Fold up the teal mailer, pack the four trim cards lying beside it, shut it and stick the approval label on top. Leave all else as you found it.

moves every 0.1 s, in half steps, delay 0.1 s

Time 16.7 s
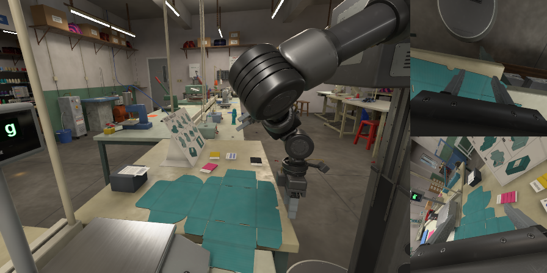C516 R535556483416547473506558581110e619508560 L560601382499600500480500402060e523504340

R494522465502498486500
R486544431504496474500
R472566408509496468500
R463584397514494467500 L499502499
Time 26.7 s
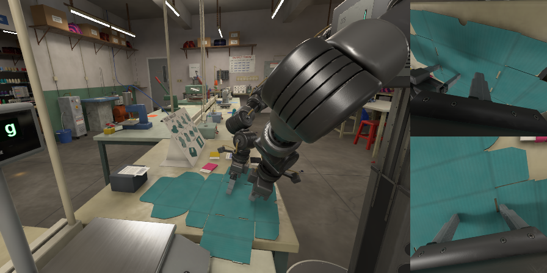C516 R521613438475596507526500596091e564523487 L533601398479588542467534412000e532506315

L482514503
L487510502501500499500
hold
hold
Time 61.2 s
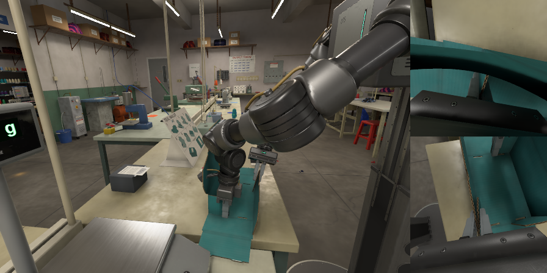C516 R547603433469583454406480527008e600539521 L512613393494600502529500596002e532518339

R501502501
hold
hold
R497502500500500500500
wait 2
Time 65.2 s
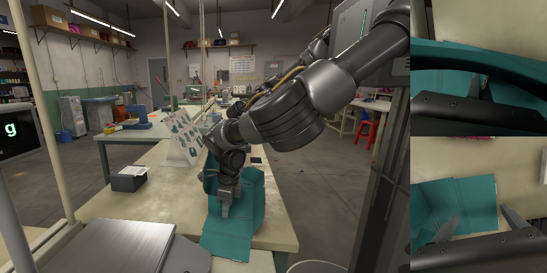C516 R539611477499600495520506598095e579522523 L512613393494600502529500596002e532518339

R497516500
R497510500
hold
hold
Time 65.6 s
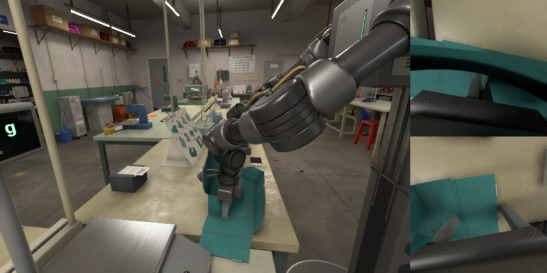C516 R539613477499600495520505598095e579524522 L512613393494600502529500596002e532518339

R496504496499500499500
R494502489
R493502483
R493502486
R496502496
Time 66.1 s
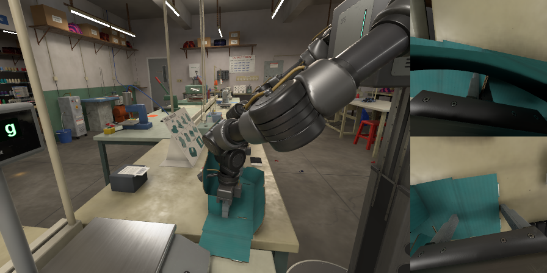C516 R539613476499600495520505598096e578524521 L512613393494600502529500596002e532518339

hold
R496502496
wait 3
R496500496501500508500
R495498493503500518500
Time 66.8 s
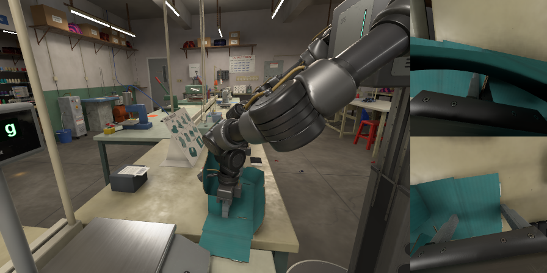C516 R539613475499600495520505598096e578524521 L512613393494600502529500596002e532518339

R497496495504500525500
R497496495503500527500
R497496495502502525500
R497496495499502523500
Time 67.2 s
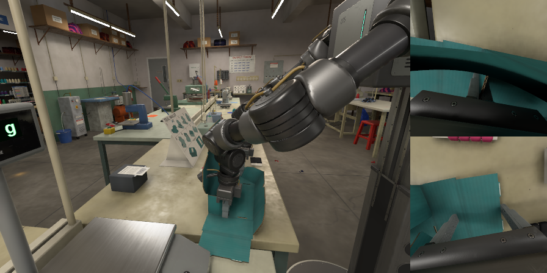C516 R539613475485599498520505598096e583526525 L512613393494600502529500596002e532518339

R494494495488506519500
R493490496477508514500
R491484498468508512500
R493482499464506511500
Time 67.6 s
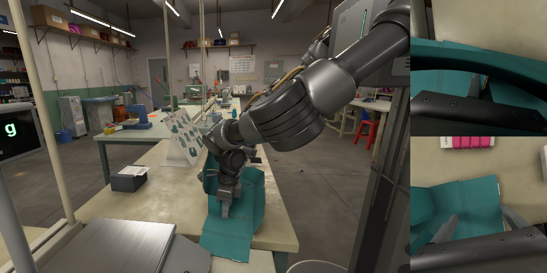C516 R539612475473596494523513596096e591527531 L512613393494600502529500596002e532518339

R496482499464504511500
R497484500464502511500e549486544
R499484501465500509500e546486538
R497484503465500509500
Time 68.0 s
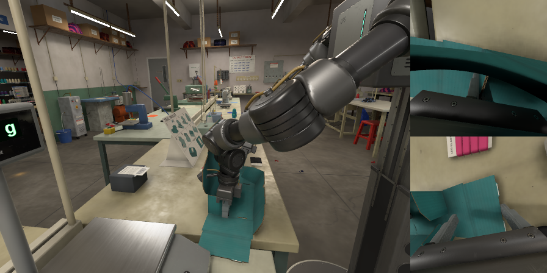C516 R539608476465589470524539589096e603524542 L512613393494600502529500596002e532518339

R496484502469500508500
R497486500476500506500
R496490499486500504500
R497498500
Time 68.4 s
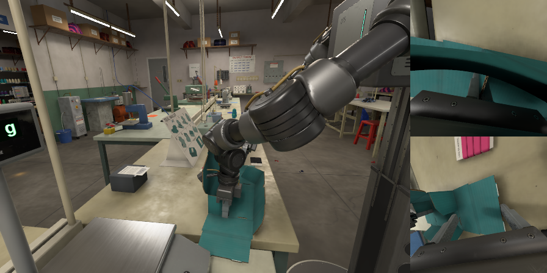C516 R539605476461581455522555581096e608523545 L512613393494600502529500596002e532518339

hold
hold
hold
R497490497491502508500
R497476495482506514500
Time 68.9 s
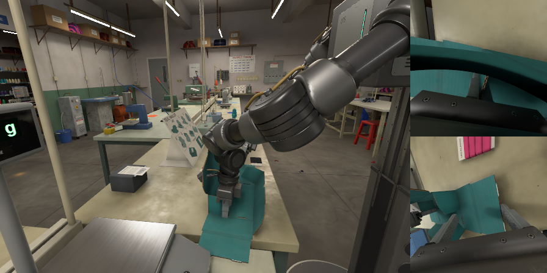C516 R539604476460579453522557579095e609523546 L512613393494600502529500596002e532518339

R491464492481508515500
R488460489489506512500
R493448478499500510500
R506438460509490511500
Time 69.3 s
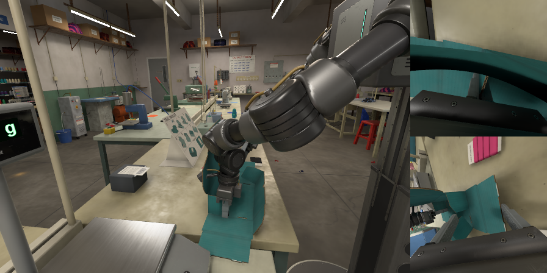C516 R538598475452571448519566572095e615523548 L512613393494600502529500596002e532518339

R517436438521476516500
R525444423531466522500e471496493
R531460410546452530500
R533476406557442535500
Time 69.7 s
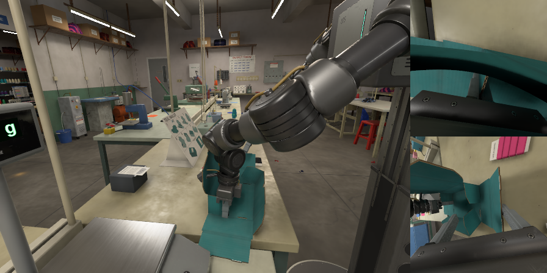C516 R542585463451572451498555583095e611522547 L512613393494600502529500596002e532518339

R534498407566434540500
R532516416566432543500
R526530438563436540500e477542445
R519538458562442536500e484536451
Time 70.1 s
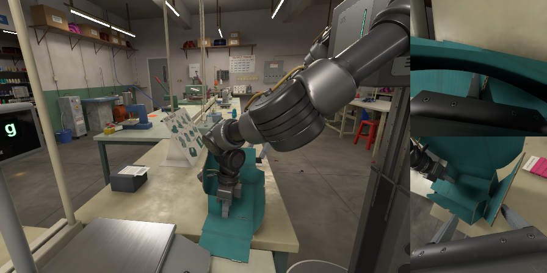C516 R549584446449577462451510586095e604530536 L512613393494600502529500596002e532518339

R506542476560448535500e489532455
R495550490565448536500e483528453
R481550507565452536500
R463534515544468523500
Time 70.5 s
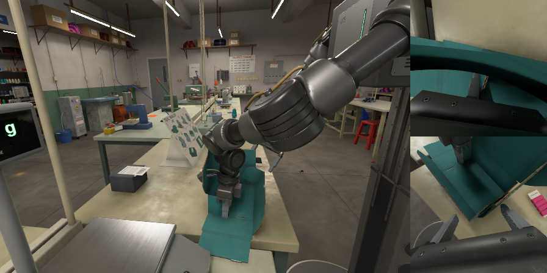C516 R551591442443577473429469563095e602534530 L512613393494600502529500596002e532518339

R450518514
R444506515503498503500
R451504513
R468504509
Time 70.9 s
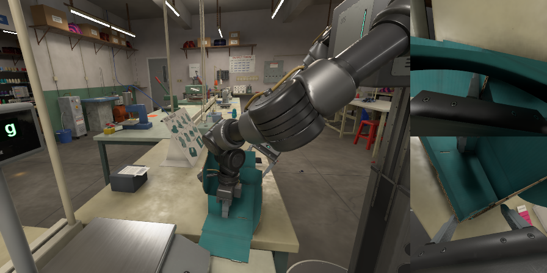C516 R543596444438575479425451545095e597534527 L512613393494600502529500596002e532518339

R483502504
hold
hold
R494502498501500499500
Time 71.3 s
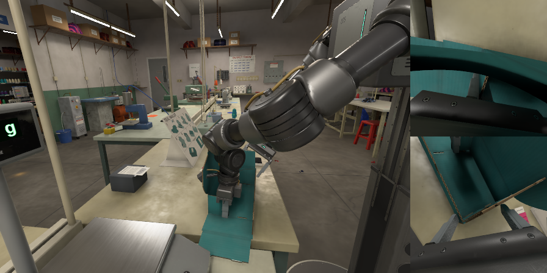C516 R539596445438575479425451545095e597533528 L512613393494600502528500596002e532518339

R492502488505496491500
R487500475507492483500
R482500466509492478500
R482502460507492477500e471520439
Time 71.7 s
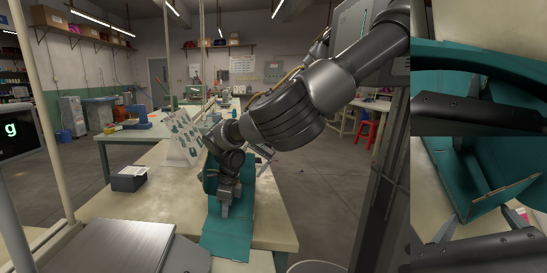C516 R538596443443580480421455542096e594534524 L512613393494600502528500596002e532518339

R482506463504490474500
R483510468501488472500
R487520478501486474500
R493530483504482480500
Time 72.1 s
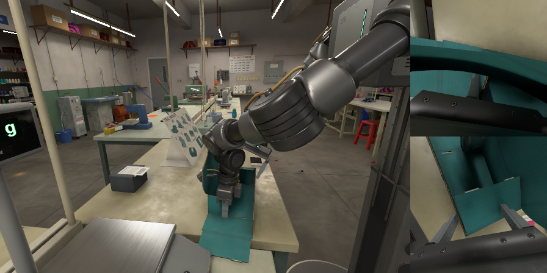C516 R536596438458588480413467535095e589537513 L512613393494600502528500596002e532518339

R506540500513468488500
R516546515522450493500
R519544536534428501500
R513540552546412506500
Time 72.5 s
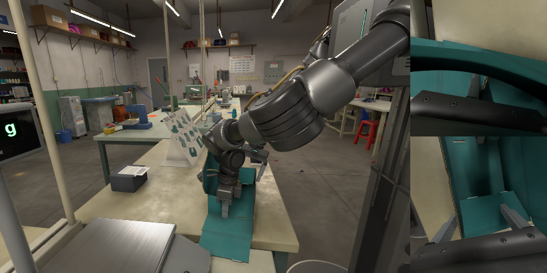C516 R538602438468593481405470510096e584534512 L512613393494600502528500596002e532518339

R498528560557398511500
R485514556562394512500
R472500544563396510500
R467492535560404508500
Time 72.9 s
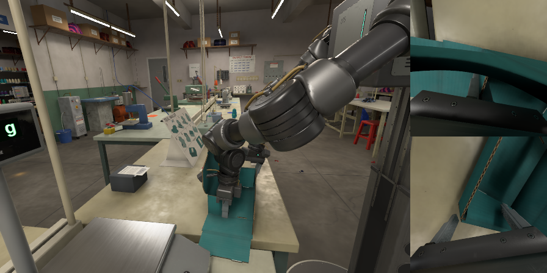C516 R537606448468595495427472438096e574525512 L512613393494600502528500596002e532518339

R464486522553418504500
R468484515544432502500
R478488507530458500500
hold
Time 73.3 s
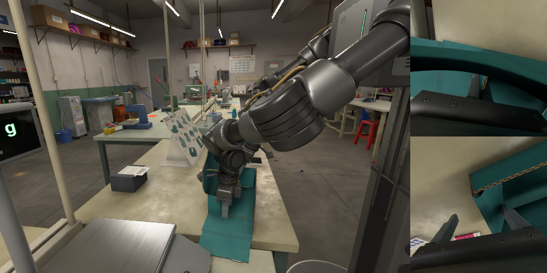C516 R532603452464593507467495406096e566518506 L512613393494600502528500596002e532518339

hold
hold
R495508493500500500460
R493512486500500500460
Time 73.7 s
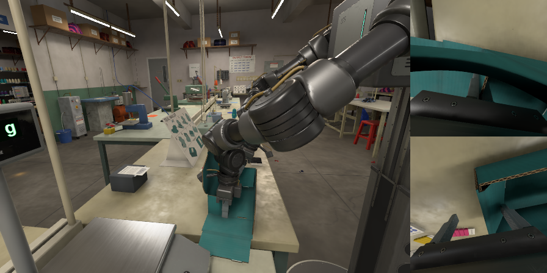C516 R531603452464593510474500403095e564517504 L512613393494600502528500596002e532518339

R492514479500500500460
R493514481500500500460e493500478
R494508489501500499460
R496502496500500497460
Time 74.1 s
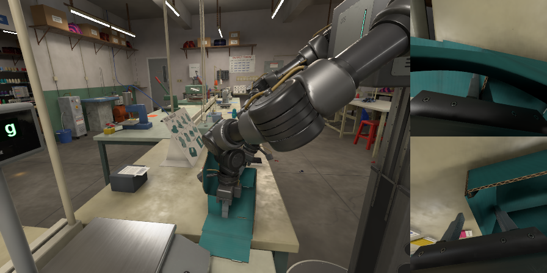C516 R530604449463592510474500403060e563518501 L512613393494600502528500596002e532518339

R497498500499502499460
R499496504500500500468
hold
R498500506504500498500
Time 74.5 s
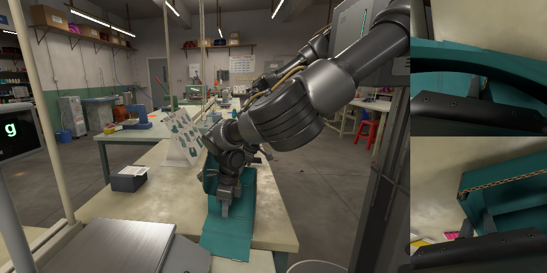C516 R530604448463593508474498403016e563517502 L512613393495600502529499596002e532518339

R496500502
hold
hold
hold
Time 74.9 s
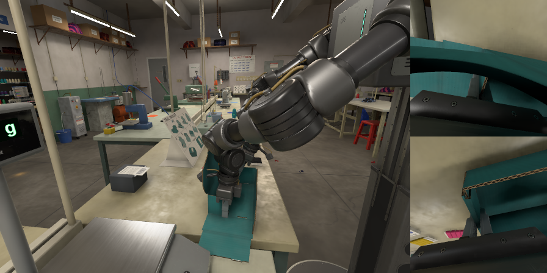C516 R530604448464593510474500403008e563517500 L512613393495600502529500596002e532518339

R496506499500500500505
R496510499
hold
hold
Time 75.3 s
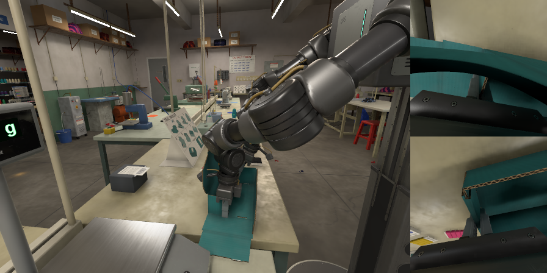C516 R530604448464593510474500403008e563517500 L512613393495600502529500596002e532518340

hold
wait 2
R496516499
R496522499
R496528499
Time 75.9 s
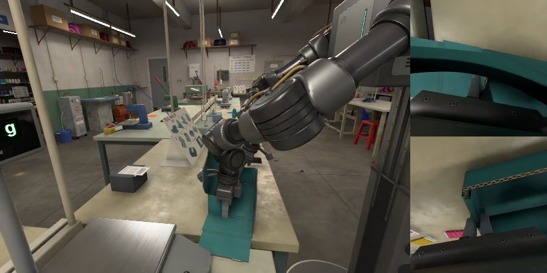C516 R530604448464593510474500403009e563517500 L512613393495600502529500596002e532518339

R496534499
R497538497499502499505
R497536497
R497540497
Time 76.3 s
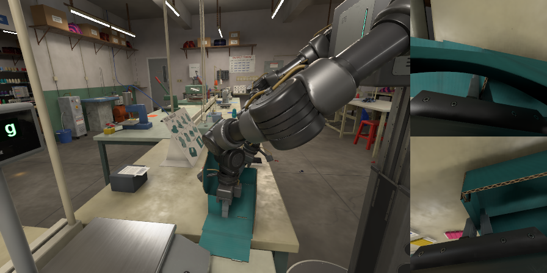C516 R530605448463592511474501403009e563518500 L512613393495600502529500596002e532518340

R497538497
hold
hold
hold
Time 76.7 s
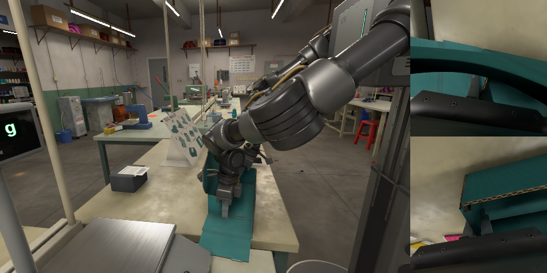C516 R530608448464593510474501403009e564519499 L512613393495600502529500596002e532518339

R497514497499500499490 L503500505498500496538
R497510497 L504484517503500500500
L505474542518498524500
L506468556533494550500
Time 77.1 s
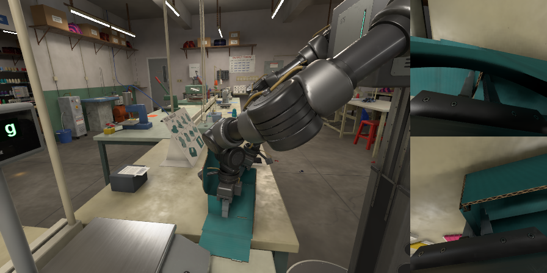C516 R529608448464593510474500403009e564519500 L512611397490599505529498596035e533518338

L508470560537494549500
L498472557530498532500
L482480554522500520500e505502488
L472486550517500517500
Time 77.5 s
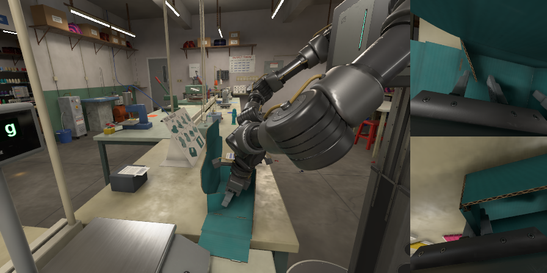C516 R529608448464593510474501403009e564519500 L513606407467592523528487595040e538522329

L464492540508500512500
L464496529499500510500
L470498519
L481502510
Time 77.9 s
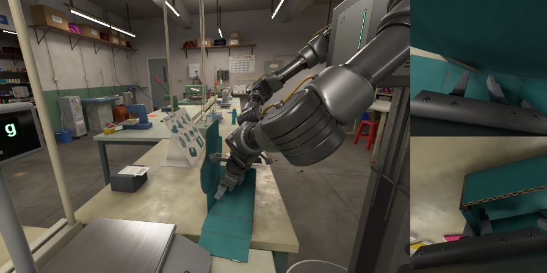C516 R529608448464593510474500403009e564519500 L506604414459588526529486595040e536522333

R500508500 L489502504
L496492499
L519450485e494484473
L538412472e490474457
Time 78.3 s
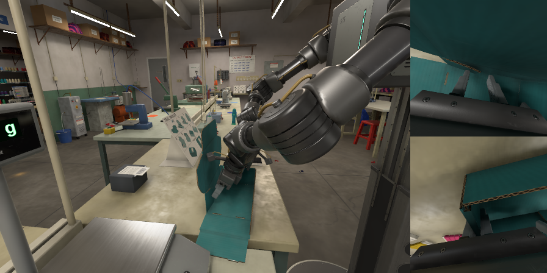C516 R529608448464593510473500404009e564519499 L506601414459588526529486595040e536521332

L533424475
L513466488
L503496497
hold
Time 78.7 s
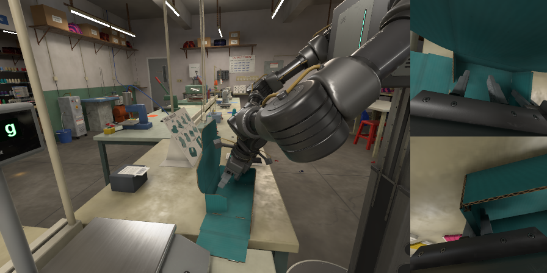C516 R529608448464593510473500404009e564519499 L510591411459587526529486595040e535518328

hold
hold
hold
L501502501
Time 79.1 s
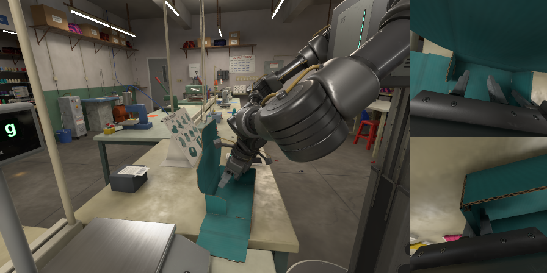C516 R529608448464593510473500404009e564519499 L510591411459587526529486595040e535518328

L503502503
hold
hold
hold
L530500460494538498522
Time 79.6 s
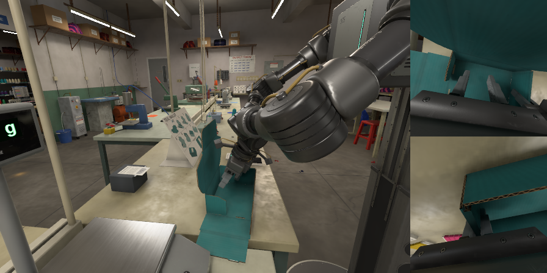C516 R529608448464593510473500404009e564519499 L511591411459587526529486595040e535519328

L563500420491576495500
L585500389493602496500
L591500385499608499500e540440359
L589500387504610501500e549440367
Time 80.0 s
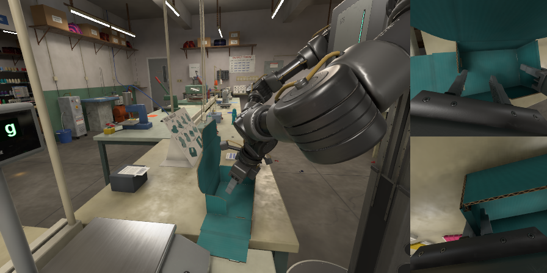C516 R529608448464593510474500404009e564519500 L523591396476590537570489571062e540510305

L588502391512608505500e554444385
L588510401517602507500
L584524417520592510500
L564550461517566507500
